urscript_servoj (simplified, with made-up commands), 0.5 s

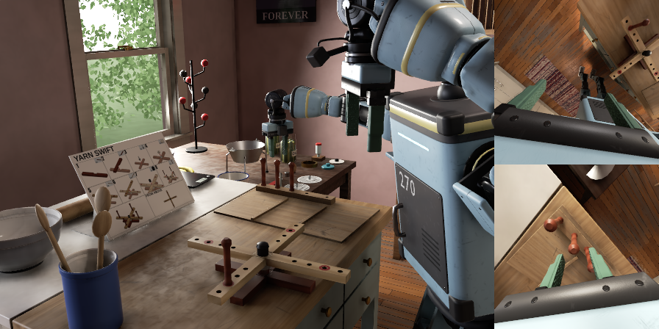R joints 99 85 -85 54 -94 95 -144, 307 -768 171, -2 0 -100, -93 -38 2, 46. L joints 150 53 -97 106 131 -113 60, 307 272 464, 0 0 -100, 0 -100 0, 110. Torso joints 514. Base. Camera 554 1053 645, -7 -96 -27, -100 8 -3
right: servoj([1.7210, 1.4889, -1.4871, 0.9418, -1.6342, 1.6549, -2.5100])
right: rq_move(147)
left: servoj([2.6160, 0.9180, -1.6864, 1.8418, 2.2899, -1.9797, 1.0467])
left: rq_move(0)
set_torso([0.514])
set_base([0.000, 0.000, 0.0000])

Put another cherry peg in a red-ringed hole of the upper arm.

right: servoj([1.6970, 1.4757, -1.4979, 0.9162, -1.6205, 1.6222, -2.5218])
left: servoj([2.6156, 0.9172, -1.6867, 1.8410, 2.2897, -1.9797, 1.0464])
set_base([0.000, 0.000, -0.0002])
